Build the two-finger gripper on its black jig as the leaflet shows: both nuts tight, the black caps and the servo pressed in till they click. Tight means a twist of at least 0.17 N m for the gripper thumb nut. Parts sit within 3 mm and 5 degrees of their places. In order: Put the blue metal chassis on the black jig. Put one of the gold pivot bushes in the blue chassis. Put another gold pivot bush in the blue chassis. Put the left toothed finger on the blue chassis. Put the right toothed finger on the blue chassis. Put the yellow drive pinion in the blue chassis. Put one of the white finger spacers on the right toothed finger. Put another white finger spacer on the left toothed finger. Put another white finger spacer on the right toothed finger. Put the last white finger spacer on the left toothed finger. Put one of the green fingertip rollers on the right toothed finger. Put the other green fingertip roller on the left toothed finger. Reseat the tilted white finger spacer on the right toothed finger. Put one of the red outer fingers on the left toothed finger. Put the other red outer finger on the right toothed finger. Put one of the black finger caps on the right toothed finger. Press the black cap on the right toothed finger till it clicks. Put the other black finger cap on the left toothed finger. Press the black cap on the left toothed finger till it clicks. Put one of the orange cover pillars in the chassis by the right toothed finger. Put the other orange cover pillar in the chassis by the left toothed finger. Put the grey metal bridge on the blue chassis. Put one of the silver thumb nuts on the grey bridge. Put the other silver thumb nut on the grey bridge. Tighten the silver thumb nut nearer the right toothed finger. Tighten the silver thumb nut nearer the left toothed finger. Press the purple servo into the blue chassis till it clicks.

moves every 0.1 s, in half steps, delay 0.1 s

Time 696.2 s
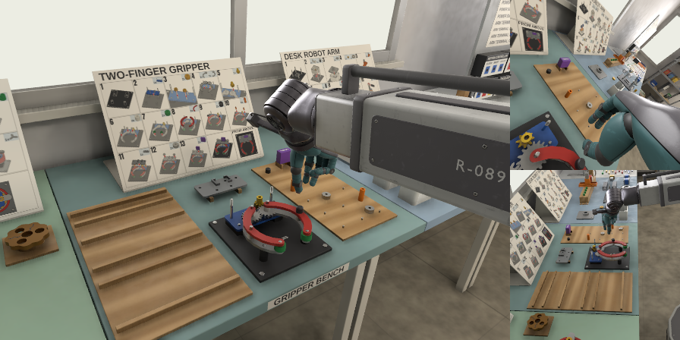C528 R531600428499600500556501583026t514526622i524567623m506567622r492532578l481533570e532547383

R482502561502446502500t501501500
R484506561500446502500
R484506563500448502500
R482508563502446502500
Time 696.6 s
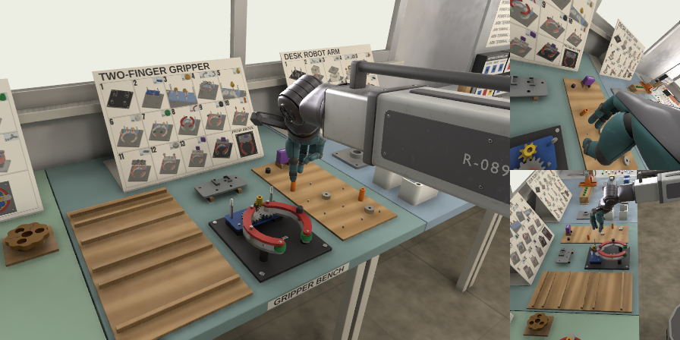C528 R527601441499600499519501598025t515527622i524567623m506567622r492532578l481533570e538548393

R484508561502446502500
R484508561500448502500
R484508563500446502500
R484506563502446502500
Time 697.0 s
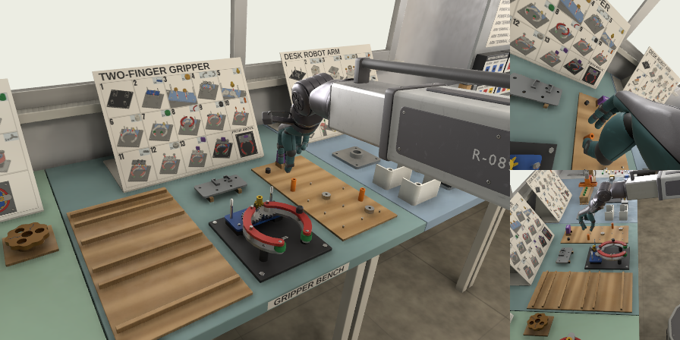C528 R523603454500600499477501597025t515527622i524567623m506567622r492532578l481533570e543549407

R484506563502448502500
R484508563502446502500
R486512560500446502500
R484516559500448502500
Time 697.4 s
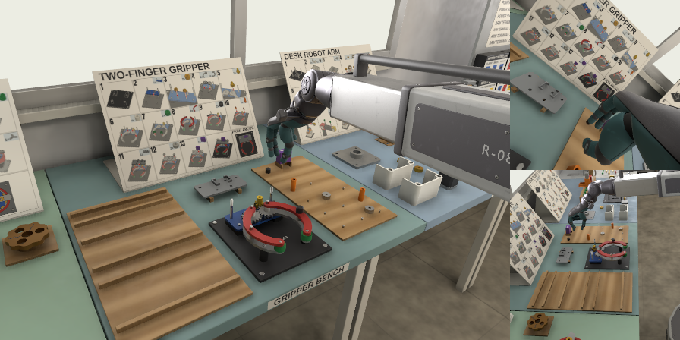C528 R519605468500600499440501580025t515527622i524567623m506567622r492532578l481533570e547551425

R483524557500448502500
R487530552500448502500
R489536540500452502500
R494540527500460502500
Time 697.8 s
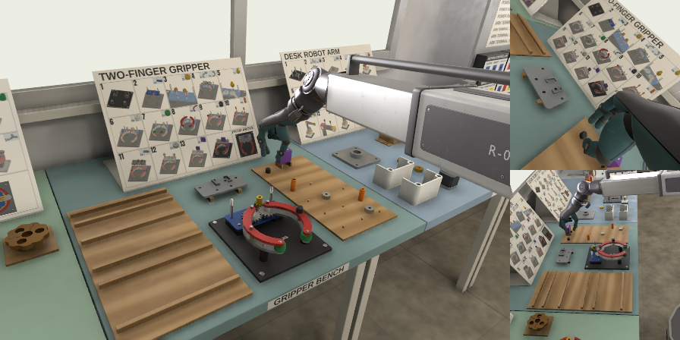C528 R516611478500600500414500551025t515527622i524567623m506567622r492532578l481533570e549557444

R498536514500470502500
R499528506500482500500
R500516500498492500500
hold
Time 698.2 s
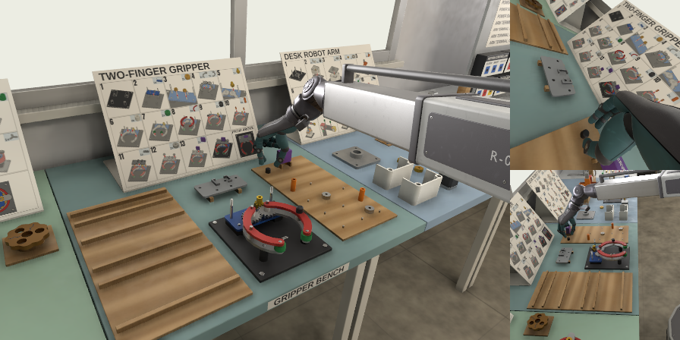C528 R516617480499600499407500537025t515527622i524567623m506567622r492532578l481533570e550563451

hold
hold
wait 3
R500510500
R500520498
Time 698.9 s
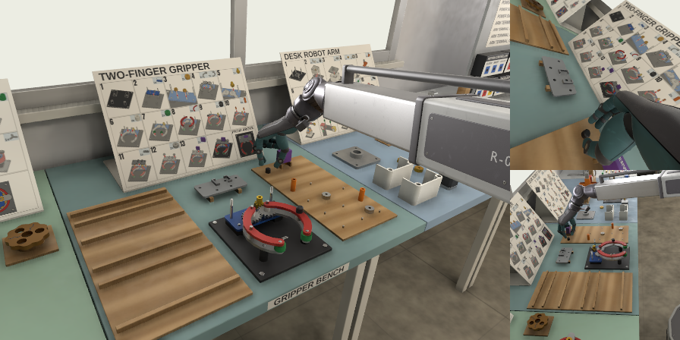C528 R516618480499600499407500537025t515527622i524567623m506567622r492532578l481533570e550564451

R500520500
R500516500
R500510500
hold
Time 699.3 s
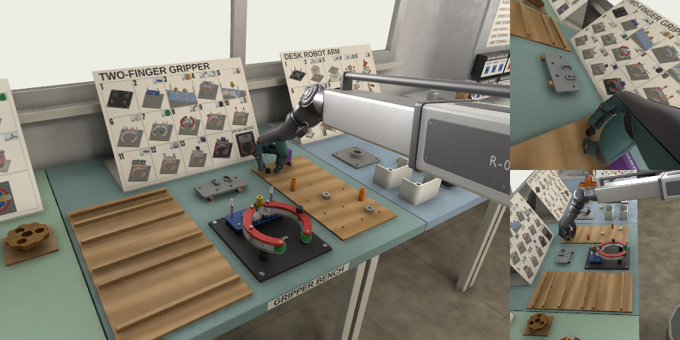C528 R516621480499600499407500537025t515527622i524567623m506567622r492532578l481533570e550567450

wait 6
Rt500504500i500497500m500498501
Rt500506500i500495500m500494501
Rt500506500i500495500m500495500
Rt500505499i500495499m500494499
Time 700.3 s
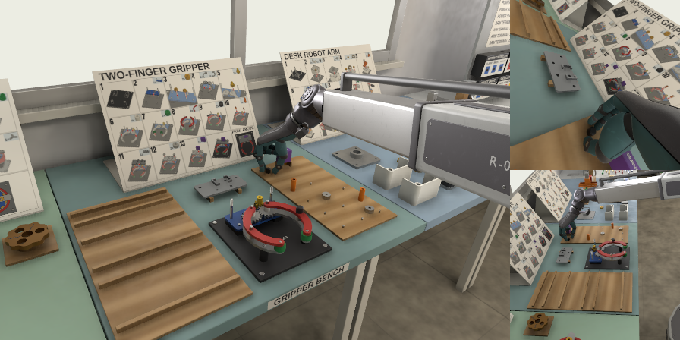C528 R516621480499600499407500537015t515532622i524563623m506562623r492532578l481533570e550567450

Rt500505500i500495499m500495500
Rt500501499i500501500m500499500
Rt500505498i500499500m500498499r500499498l501500499
Rt501509496i499497499m500496497r500499496l502499496
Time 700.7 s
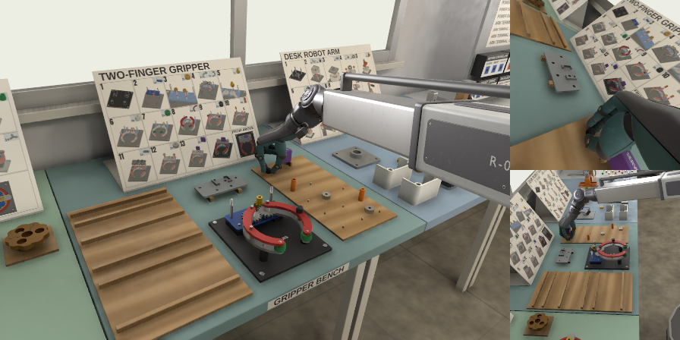C528 R516621480499600499407500537010t515535622i524560622m506560623r492531578l482533570e550567450

R500490500
R500474498500498500500i499496499m499495497r500499496l502499496
R498458488500492500500t500505499i500497500m499495499r500499496l501499496
R497446474500484500500i500498500m500496499r500499496l501499496
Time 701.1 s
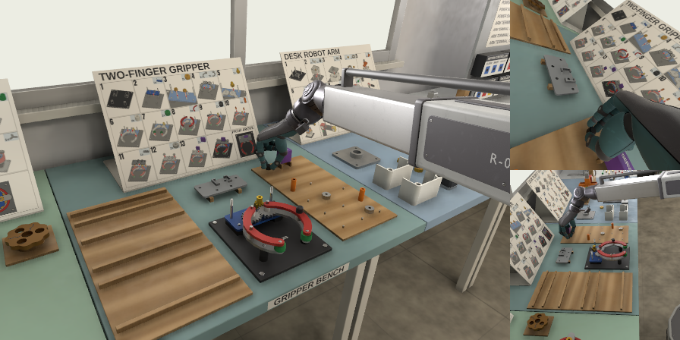C528 R515616479499600499406500535008t516536621i523559622m506559622r492530573l483531564e550562450

R493446450500478500500r500499496l501499496
R490454425500474500500t500507497i499497499m500496498r500499496l501500496
R486468409500472500500t500508497m500495498r500499496
R485480403498472500500t500509496i499496499r500499496l500500498
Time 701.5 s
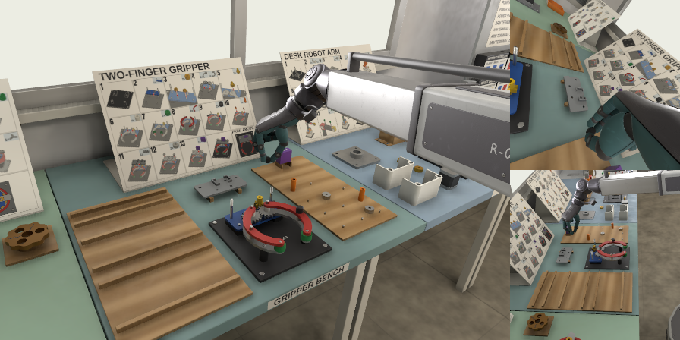C528 R513606463499600500401499516008t516536621i523559622m506559622r492529569l484530559e549553439

R487486401498472500500t500509497r500499496l500500498
R487488399498470500500r500500496
R485490401498470500500m499494497l500501499
R485490401498472500500
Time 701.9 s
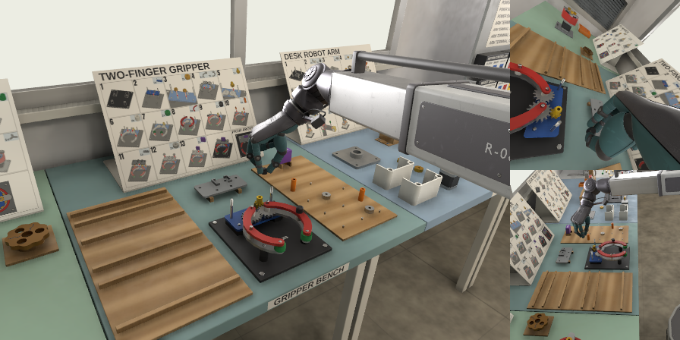C528 R510603441499600500400499494007t515537621i523559622m506559623r492528565l483531557e546550423

R485490401498472500500
R487488401498472500500
R487490401498472500500
R487492401498470500500
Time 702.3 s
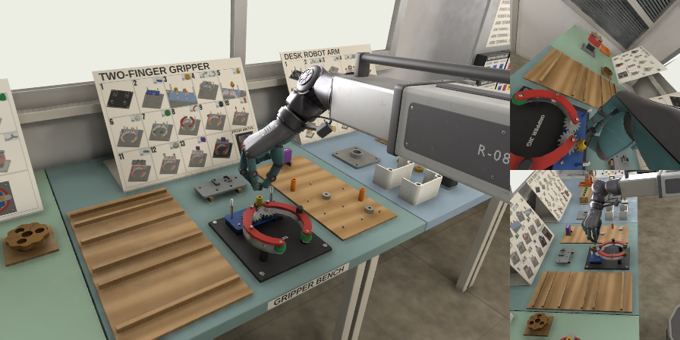C528 R507601419499600500404500473007t515537621i523559622m506559622r492529565l483531556e543548407

R486496407498472500500
R487504415498476498500
R492516437498480498500
R495526464498486500500
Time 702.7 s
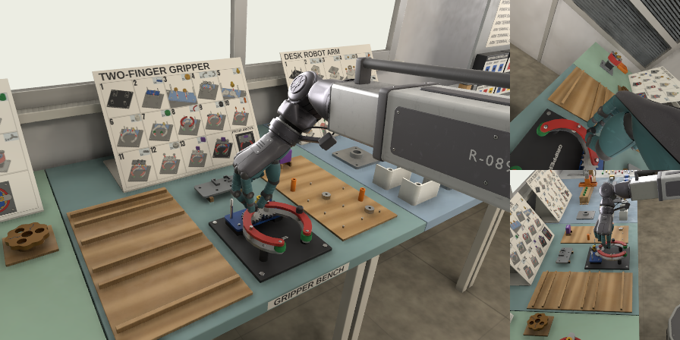C528 R505602400500600500410500456007t515537621i523559622m506559622r492529565l483531556e539548394

R498526486
R499514496498498500500t499505499i500499500m500497499r500500498
hold
Rt499505498l501500501
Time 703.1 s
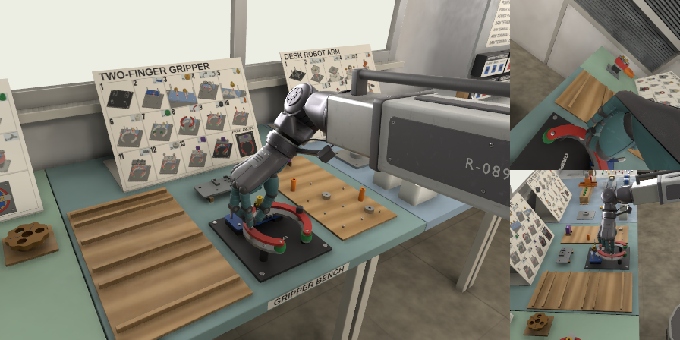C528 R504605398500600499412500453008t515536622i523559622m506559622r492529564l483531556e539551393

Rt499507497i500496499m500495498
hold
hold
hold
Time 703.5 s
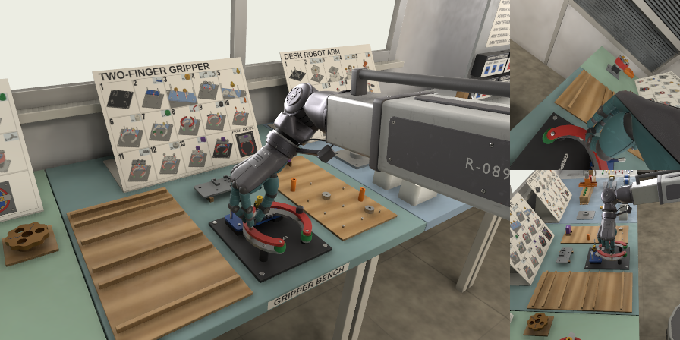C528 R504605398500600499412500453007t514536621i524557622m506559622r493529564l483531556e539551394

hold
R498502502498500502500
R498504502
R500504502
R500506502500500502500
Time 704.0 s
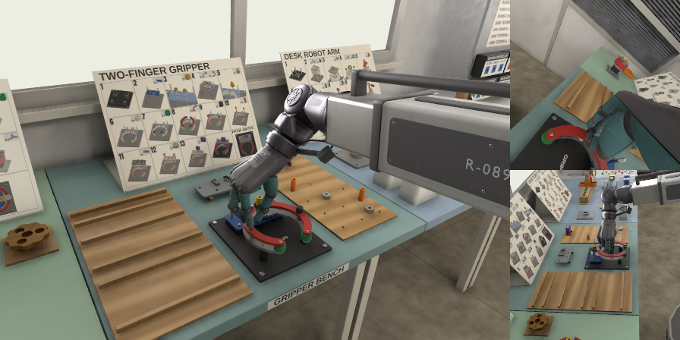C528 R504605398499600499412498453007t514536621i524557622m506559622r493529564l483531556e539552394

R500508502t501507498i499499500m500494498l500500501
R502508502
R502510502t501508498m500493498
R500508502i500498500
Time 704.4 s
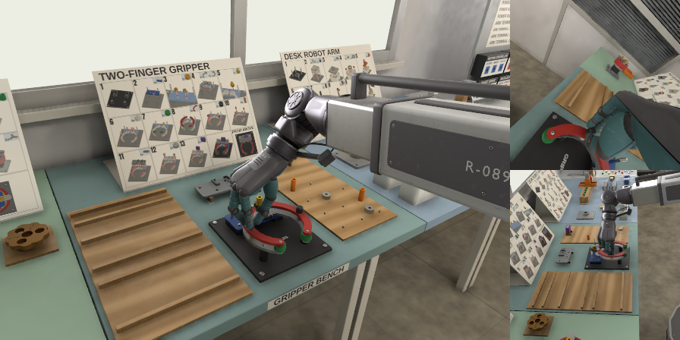C528 R504607398498600499412498453007t515537621i523558622m506559623r492529564l483531557e539554394

Ri500497499
hold
hold
Rt500504499i500499500m500497499r500500499
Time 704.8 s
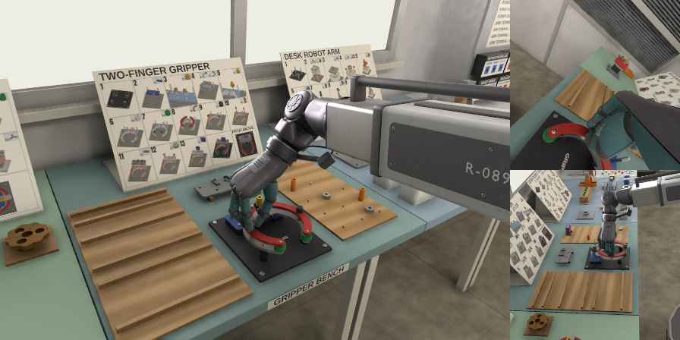C528 R504608398498600499412498453007t515536622i524557622m506559623r492529564l483531557e539554394

R500498502t500501500i500501500m500501500r500500501l501500500
Rt500499500r499500500l500500499
R500498500i500501500r500500499l499500500
R500494500t500499499i500501500m500501499r500500499l500500501
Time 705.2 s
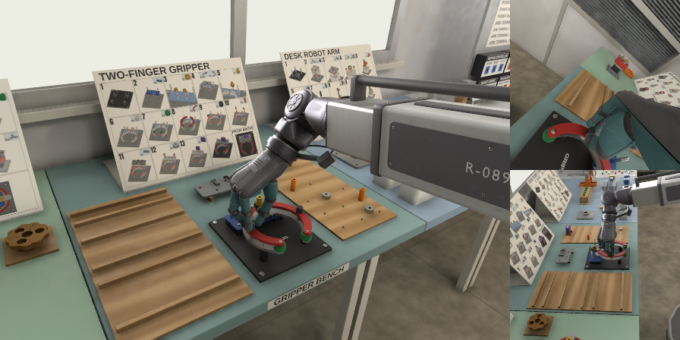C528 R504607398498600499412498453010t515535622i524559622m506561623r492528565l483531556e539554394

R500488502t500499500m500501500l500500501
R500484502t500495500i500505501m500505500r500500501
R500480500t500493500i500507500m500507500r499501506l500500506
R492484497500500498500i500506500m500505500l501499507
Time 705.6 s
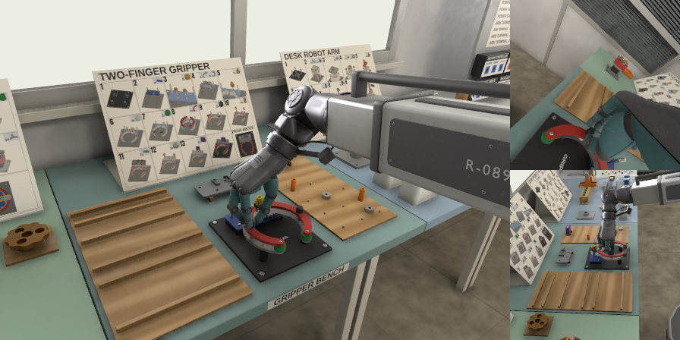C528 R504605398498600499412498453016t515532622i524562623m506564623r492528565l482531557e539551394

R483492494i500504500l500500506
R481498492t500499500r500502507l500500506
R481502494500500500500r500502507l500502507
R487506496r500501504l500502506
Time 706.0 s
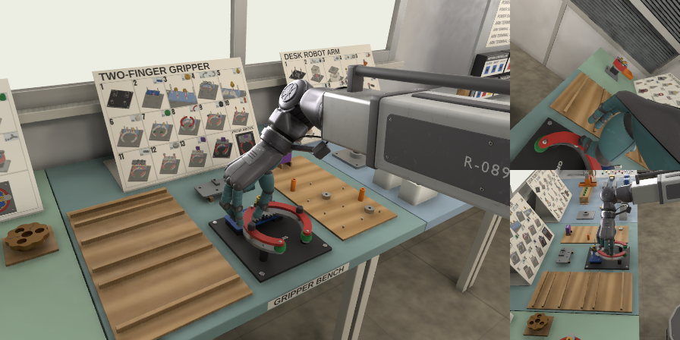C528 R501603396499600499412499453025t515527622i524567623m506567623r492530574l482530566e535550392

R494506497500500500500r499501502l500501502
R498504500l500501502
Rr500500501
R500500502
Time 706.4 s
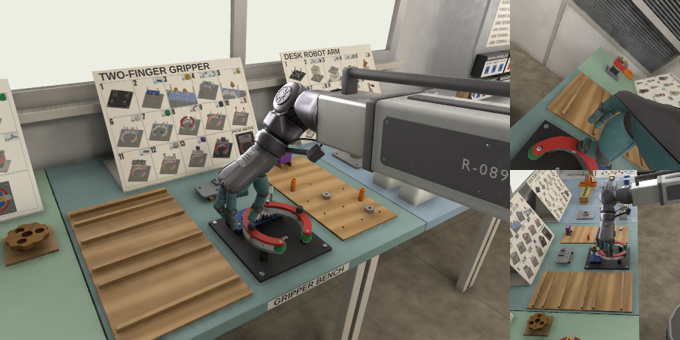C528 R499604396500600499412499453025t515527622i524568623m506567623r491532578l482532570e535551392

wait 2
R500502502
R500504502
R500506502
R500506500
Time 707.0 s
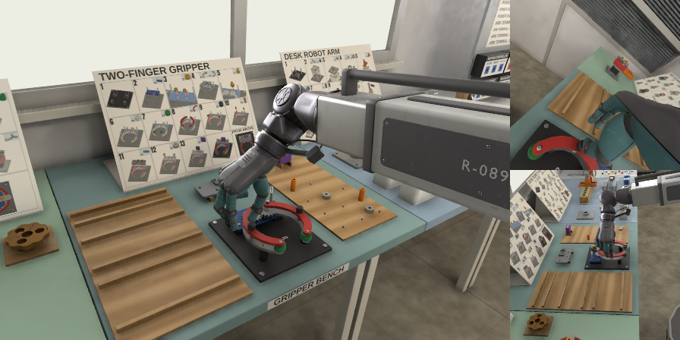C528 R499605396500600499412499453025t515527622i524568623m506567623r491531579l482532570e534551392

R500504500
R498504502
R498506502
R500508502
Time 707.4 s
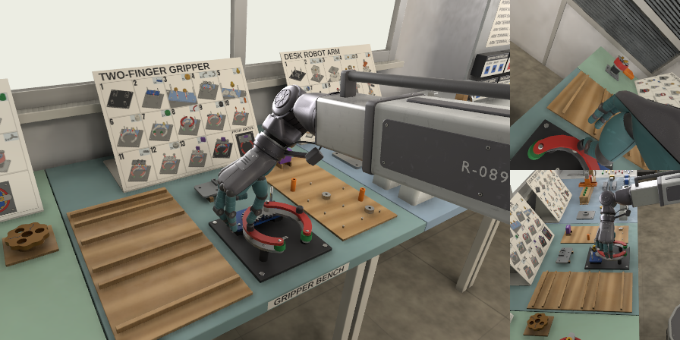C528 R499605396500600499412499453024t515529621i524568623m506567623r491531579l482532570e534552392

R500508502t501498501
R498510502500500500500
R498510500
R500512500t500497502
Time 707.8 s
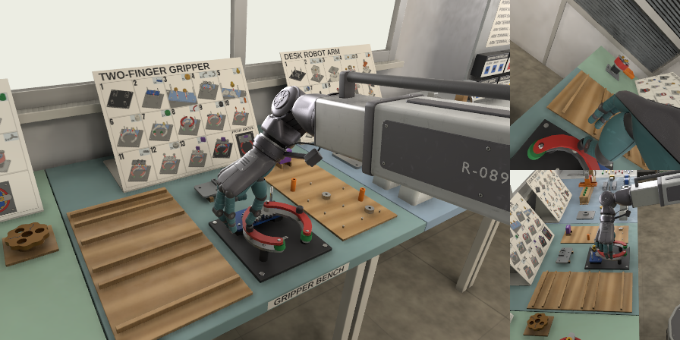C528 R498606396500600499412500453023t515529621i524568623m506567623r491531579l482532570e534552392

R500514502t500497502
R500502502500500500500t500496502
Rt500495502
hold
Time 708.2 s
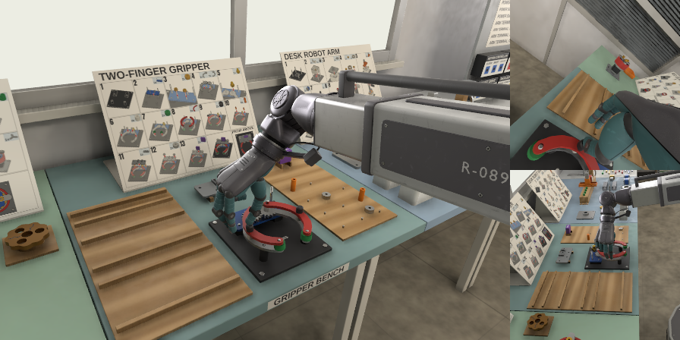C528 R498606396501600500412500453024t515529622i524568623m506567623r491531579l482532570e533552392

hold
R503504504
Rt500495501
hold
R502502502
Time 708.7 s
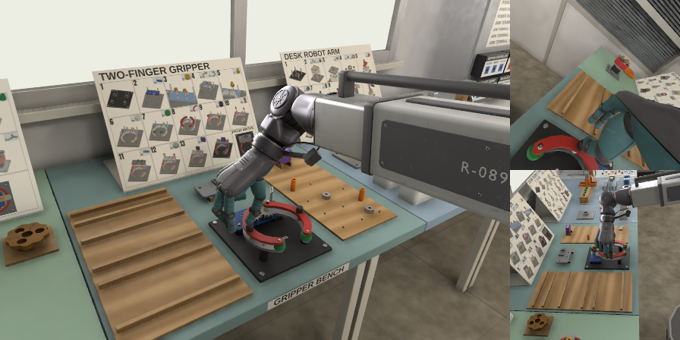C528 R498606396500600500412500453024t515529622i524568623m506567623r491531579l482532570e533552392

R500498500
R501488504500504500500
R503474510500508500500
R514470526500518500500t500502500
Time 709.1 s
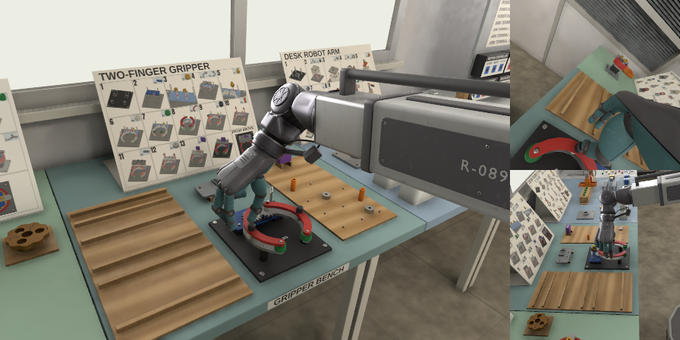C528 R498602396500600500410500456028t515524623i524568623m506567623r491531579l482532570e534549391

R527478549500530500500t500503499
R535488568500538500500t500503499
R541496579500544500500
R543502583500546500500
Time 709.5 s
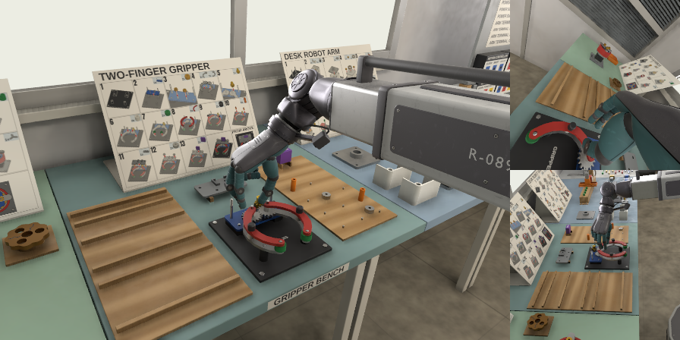C528 R506599410500600499402500482025t515527622i524568623m506567623r491531579l482532570e543546397

R546506585500548500500
R546508587500548500500
R546508587502548500500
R544508585502548500500
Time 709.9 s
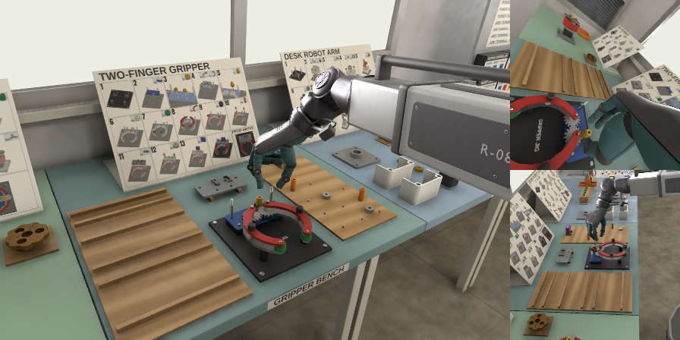C528 R515601429500600498402500518025t515527622i524568623m506567623r491531579l482532570e552548405

R546506587502550500500
R546510585502550500500
R544514585502548500500
R538522576502544500500
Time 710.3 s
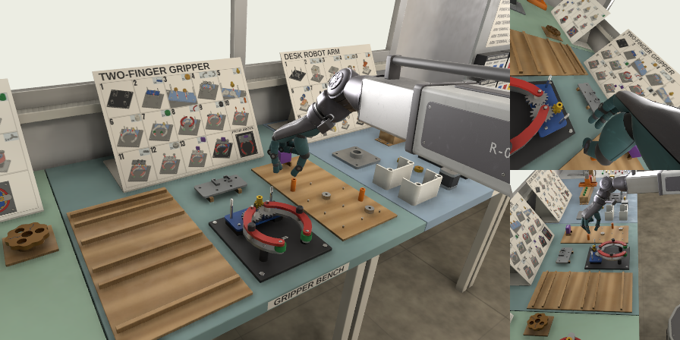C528 R525603447499600499415500553025t515527622i524568623m506567623r491531579l482532570e558550413

R532534562502540500500
R522538542502530498500
R511538521502520498500
R503528506502512500500
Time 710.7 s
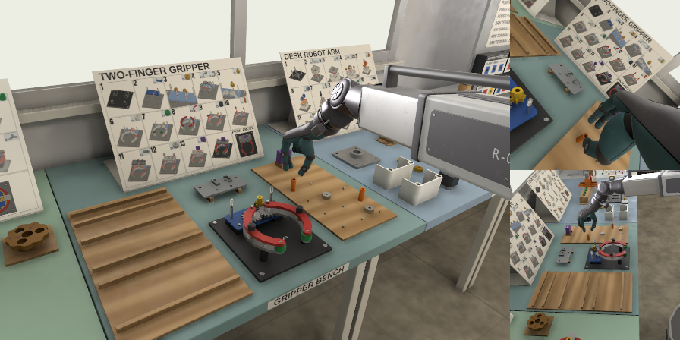C528 R530610457499600499430500572025t515527622i524568623m506567623r491531579l482532570e560556417

hold
hold
hold
hold
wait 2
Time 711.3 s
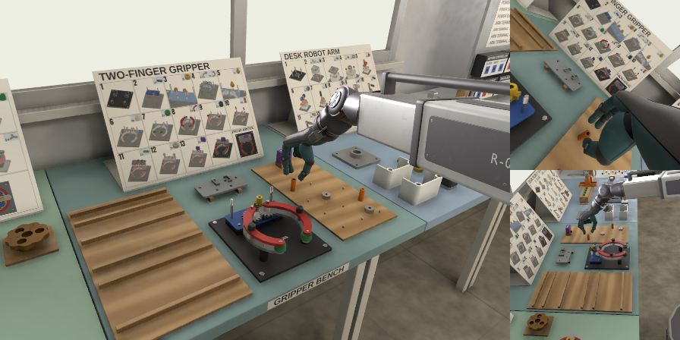C528 R530612457499600500432499573025t515527622i524568623m506567623r491531579l482532570e559558416

R500518502
R500534502
R500534502
R500528502
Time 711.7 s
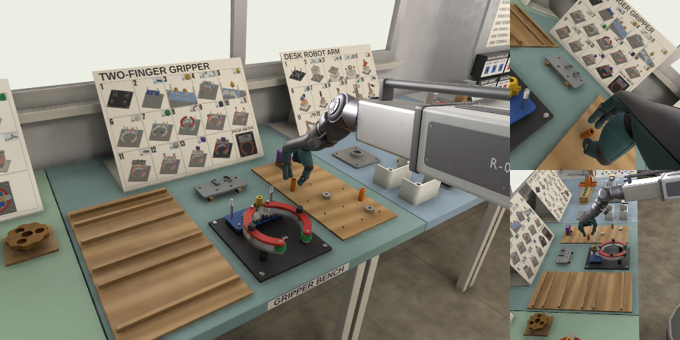C528 R530617457499600500432499573025t515527622i524568623m506567623r491531579l482532570e559562417

R500516502
hold
hold
Rt500502500i500498500m500498500
Rt500505500i500495500m500494500
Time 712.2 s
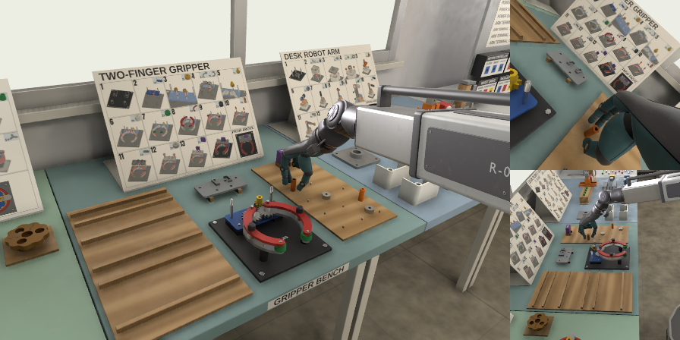C528 R530619457499600500432499573024t515528622i524567623m506567623r491531579l482532570e559564417

Ri500495500
Rt500505500i500494499m500494500
Rt500504500i500495499m500494500
Rt500504500
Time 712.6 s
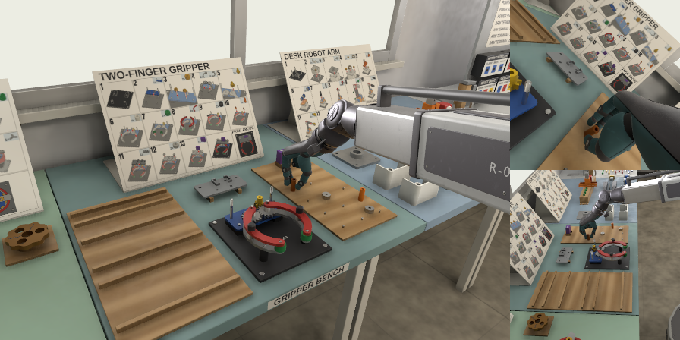C528 R530619457499600500432499573011t515534622i524560622m506559623r491531579l482532570e559564417

Rt500504500
Rt500504500
Rt499500500
hold
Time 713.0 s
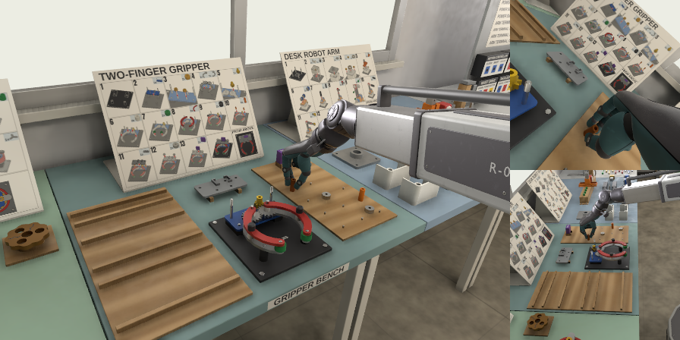C528 R530619457499600500432499573007t515536622i524559622m506557623r491531579l482532570e559564417

hold
Rt500506498i499503500m500497498r500500499
Rt501509497i499501500m500496498r500499496l501499497
Rt501507498i500501500l501499496
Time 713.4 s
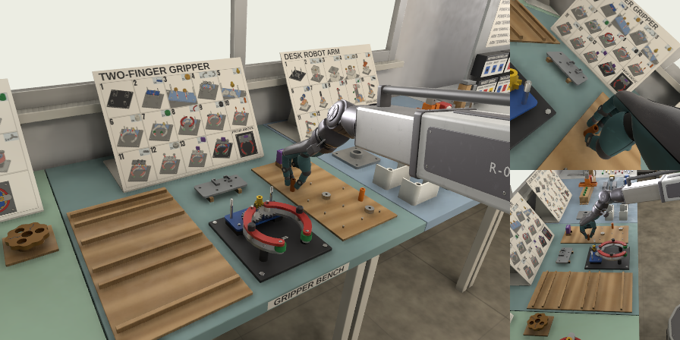C528 R530619457499600500432499573005t515538622i523561622m506556623r492531578l482532570e559564417

R500498500i500499500m500496499r500499496
R500484500t500505498i500498500m500495498r500499496l501499496
R498468500t500506498i499497500r500499496
R495452493r500499496l502500496
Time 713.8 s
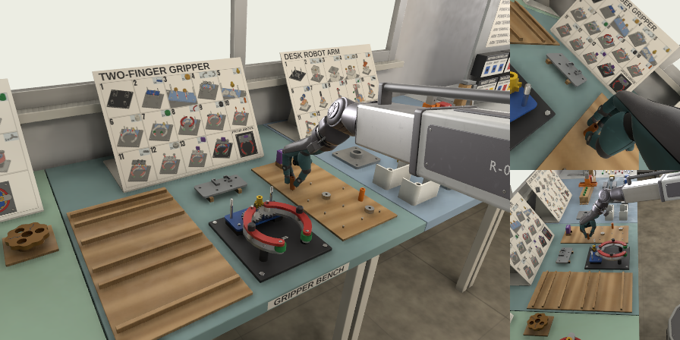C528 R530615457499600500432499573005t516539622i524561623m506556623r492530573l483531564e559561417

R487440481t499507498r500499496l501500496
R477438465r500499496
R467442446r500499496l500500497
R459452435t500509497i500497499m500495498r500499496l500500497
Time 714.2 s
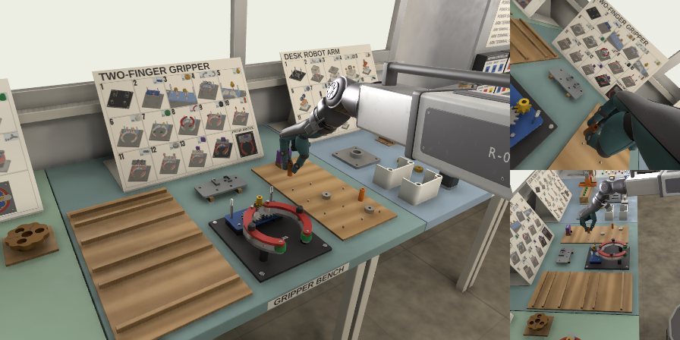C528 R525602449499600500432499573004t515539622i523560622m506556623r492529568l483531560e555549408

R454466429t500510496i500496499m499494497r500500496
R457478433r500500497
R464492442i499496499r500500497
R477512463i499494499m500497500r500501497
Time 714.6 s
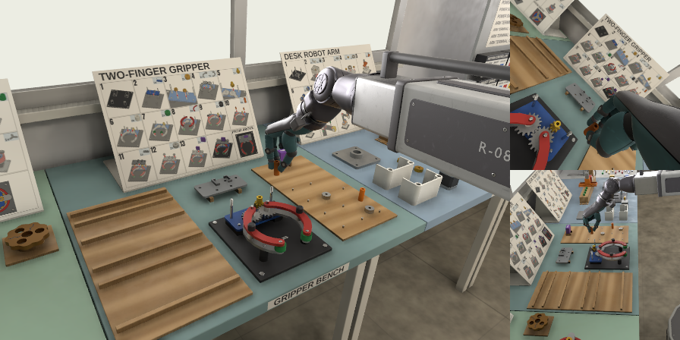C528 R516597434499600500432499573001t515541621i524561623m505552621r492528565l483531557e548545394

R488526483m501500501
R495520495498500500500t500506498m501501501l501500500
Rt500505498i499497499
Rt500503499i499498500m500502501r499500500l501500502
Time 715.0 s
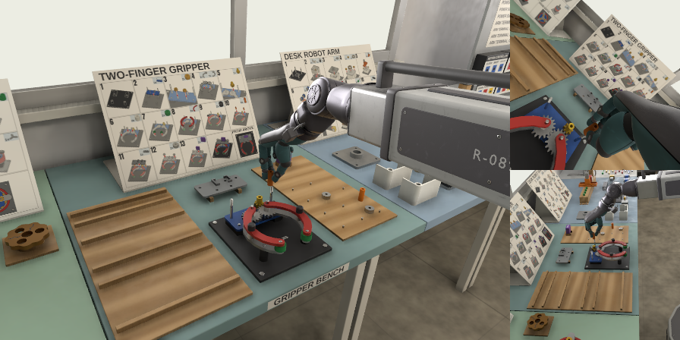C528 R515601432499600499432500573001t515540621i524561622m506552622r492529564l483531556e547548392

Rt500502499i499499500m500503501r499500502l501500504
Rr499501503l501500505
Rr500501503l501500505
Rt500503499i499495499m500501500
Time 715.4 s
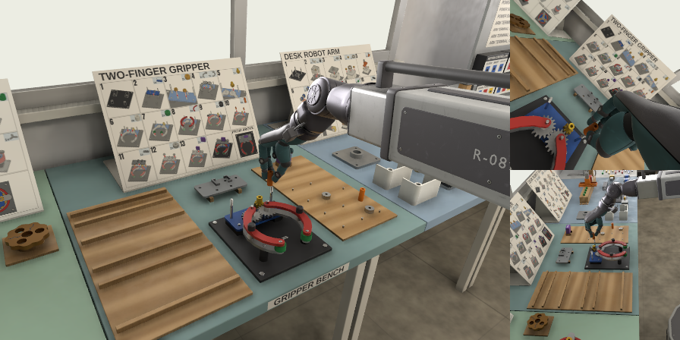C528 R515601432499600499432500573002t515540621i524562623m506553622r492530568l483531561e547547392

R500500502t500504499i499494499m500499500r500500499l501500501
Rt500505498i498493498r500500496l501501499
Rm500501500l501500498
Rt500504499i499497500m501502501
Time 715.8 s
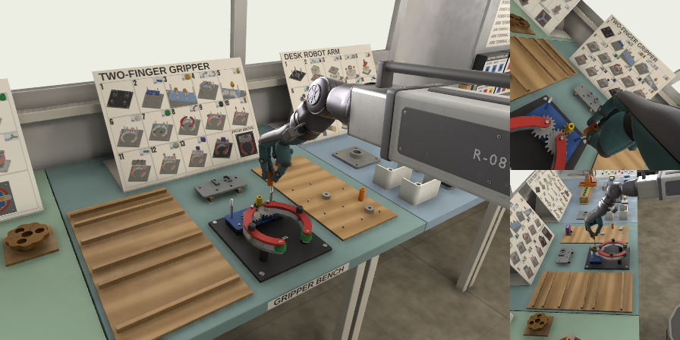C528 R515600432499600499432500573001t514540621i524561622m506552622r492530567l483531560e547547392

R504502503500500502500t501505499i499495499r499500497
R508502503503500504500i499493499
R508504503l500501500
R504506501t500503498i499497499
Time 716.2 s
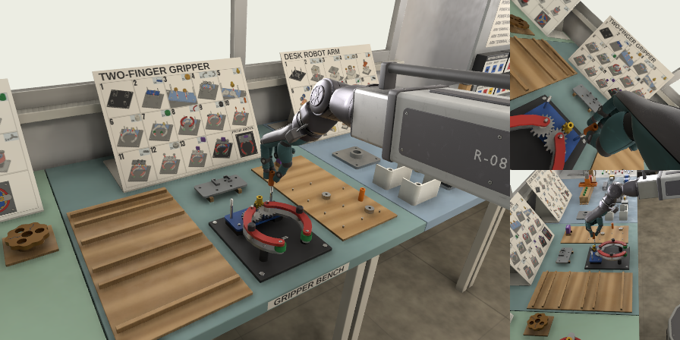C528 R516601432497600501432498573002t515540622i524561623m506553622r492530566l483531559e549548392

R500508502t500502499i499499500m500502501r499500500l501500502
R500508502r500500502l501500504
R500508502r500500503
R500500502t501503499i499495499
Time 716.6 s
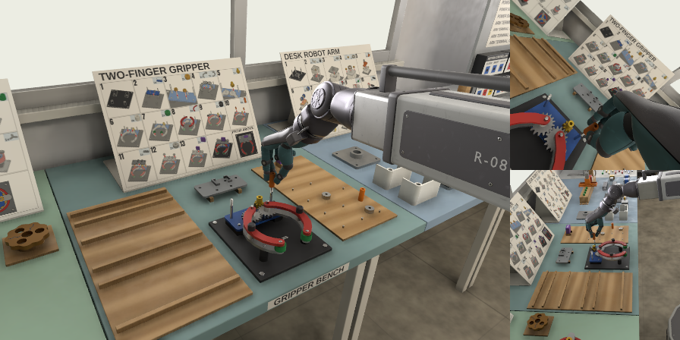C528 R516602432497600501432498573003t515540621i524562623m506553622r492530568l483531561e549549392

Rr500500499
Rm500501500l501500500
Rr500500498
hold
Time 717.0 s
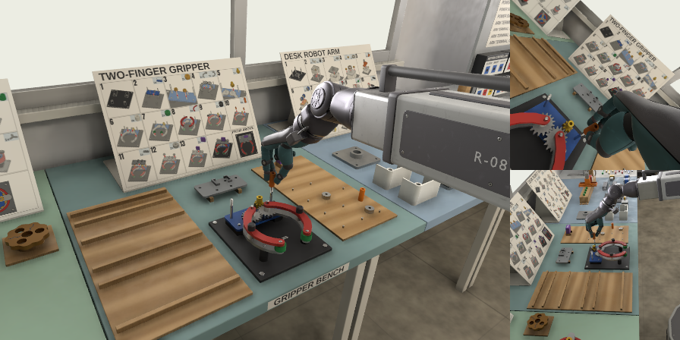C528 R516602432497600501432498573003t515540622i524561623m506553622r492530569l483531561e549549392

hold
Rt501504499
hold
R500504500
R500508500
